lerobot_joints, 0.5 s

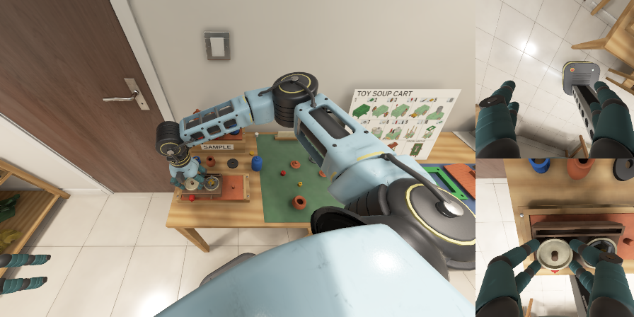R joints 91 18 -105 95 -90 76 15, 440 -20 89, 0 -1 -100, -48 -88 1, 43, tips 19 -29 131, 19 29 131, -19 30 131, -19 -30 131. L joints 141 99 -117 139 -76 110 -45, 292 331 258, 0 0 -100, 0 -100 0, 112, tips 19 66 131, 19 -66 131, -19 -66 131, -19 66 131. Torso joints 703. Base. Head -28 53. Camera 119 -33 593, 53 -29 -80, -47 -88 0
{"right_j1.pos": 91.4, "right_j2.pos": 18.4, "right_j3.pos": -105.2, "right_j4.pos": 94.6, "right_j5.pos": -90.3, "right_j6.pos": 75.7, "right_j7.pos": 14.7, "right_grip.pos": 38, "right_thumb_x.pos": 19.1, "right_thumb_y.pos": -29.5, "right_thumb_z.pos": 130.8, "right_index_x.pos": 18.6, "right_index_y.pos": 29.3, "right_index_z.pos": 130.9, "right_middle_x.pos": -18.6, "right_middle_y.pos": 30.1, "right_middle_z.pos": 131.0, "right_ring_x.pos": -18.6, "right_ring_y.pos": -29.6, "right_ring_z.pos": 130.9, "left_j1.pos": 140.9, "left_j2.pos": 98.6, "left_j3.pos": -117.2, "left_j4.pos": 139.5, "left_j5.pos": -76.2, "left_j6.pos": 110.1, "left_j7.pos": -44.9, "left_grip.pos": 100, "left_thumb_x.pos": 18.6, "left_thumb_y.pos": 66.1, "left_thumb_z.pos": 131.0, "left_index_x.pos": 18.6, "left_index_y.pos": -66.1, "left_index_z.pos": 131.0, "left_middle_x.pos": -18.6, "left_middle_y.pos": -66.1, "left_middle_z.pos": 131.0, "left_ring_x.pos": -18.6, "left_ring_y.pos": 66.1, "left_ring_z.pos": 131.0, "t1.pos": 702.8, "forward.pos": 0.0, "left.pos": 0.0, "turn_left.pos": 0.0, "pan.pos": -28.1, "tilt.pos": 52.6}

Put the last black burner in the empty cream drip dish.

{"right_j1.pos": 102.3, "right_j2.pos": 28.1, "right_j3.pos": -100.9, "right_j4.pos": 103.3, "right_j5.pos": -82.7, "right_j6.pos": 83.1, "right_j7.pos": 29.4, "right_grip.pos": 44, "right_thumb_x.pos": 19.1, "right_thumb_y.pos": -32.5, "right_thumb_z.pos": 130.8, "right_index_x.pos": 18.6, "right_index_y.pos": 32.4, "right_index_z.pos": 131.0, "right_middle_x.pos": -18.6, "right_middle_y.pos": 32.0, "right_middle_z.pos": 131.0, "right_ring_x.pos": -18.6, "right_ring_y.pos": -32.5, "right_ring_z.pos": 130.9, "left_j1.pos": 140.9, "left_j2.pos": 98.5, "left_j3.pos": -117.1, "left_j4.pos": 139.5, "left_j5.pos": -76.1, "left_j6.pos": 110.2, "left_j7.pos": -44.8, "left_grip.pos": 100, "left_thumb_x.pos": 18.6, "left_thumb_y.pos": 66.1, "left_thumb_z.pos": 131.0, "left_index_x.pos": 18.6, "left_index_y.pos": -66.1, "left_index_z.pos": 131.0, "left_middle_x.pos": -18.6, "left_middle_y.pos": -66.1, "left_middle_z.pos": 131.0, "left_ring_x.pos": -18.6, "left_ring_y.pos": 66.1, "left_ring_z.pos": 131.0, "t1.pos": 702.4, "forward.pos": -0.1, "left.pos": 0.0, "turn_left.pos": 0.0, "pan.pos": -28.1, "tilt.pos": 52.6}
